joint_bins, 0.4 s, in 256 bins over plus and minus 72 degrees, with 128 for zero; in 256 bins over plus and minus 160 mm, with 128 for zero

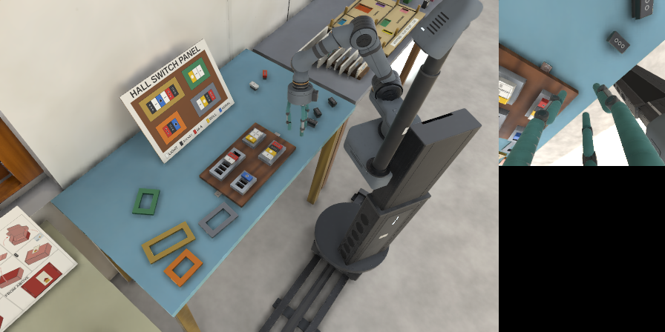R joints 5 -72 27 106 -143 -61 48, 275 324 1039, -28 4 -96, 34 -93 -14, 64. Torso joints 841. Base. Camera -592 906 2219, 53 -22 -82, -36 -93 1

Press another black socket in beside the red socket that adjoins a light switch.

152 120 116 151 130 152 146 128 128 128 128 128
